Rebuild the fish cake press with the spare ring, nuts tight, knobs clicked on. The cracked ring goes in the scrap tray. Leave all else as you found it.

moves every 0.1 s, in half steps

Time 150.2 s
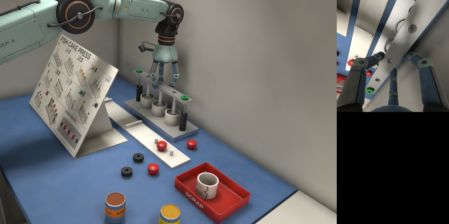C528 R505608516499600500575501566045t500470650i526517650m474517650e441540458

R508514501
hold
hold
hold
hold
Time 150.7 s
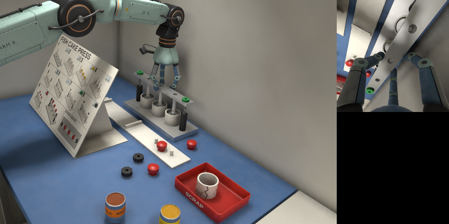C528 R507610516500600500575500566045t500470650i526517650m474517650e441542459

R499500497
R499504497
R499506497498500499500
R499508497
R500510500
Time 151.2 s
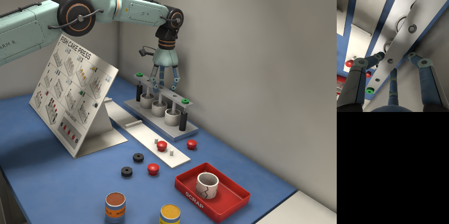C528 R506612515500600499575501566045t500470650i526518650m474517650e441541459

R500508500
R502508501
R503506503
R505506504
R504506502
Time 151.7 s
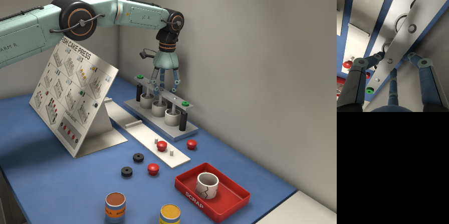C528 R507614516500600499575501566045t500470651i526517650m474517650e442544459

R502508501
R502510501
R500508500
hold
hold
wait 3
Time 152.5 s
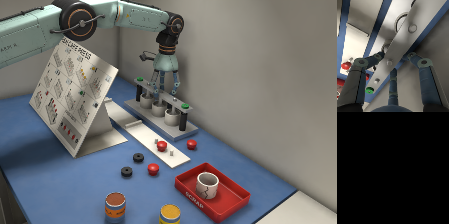C528 R507616516500600499575501566045t500470651i525517650m474517650e442545459

R498504499
R495512496
R495516496
R497516497
R500512500
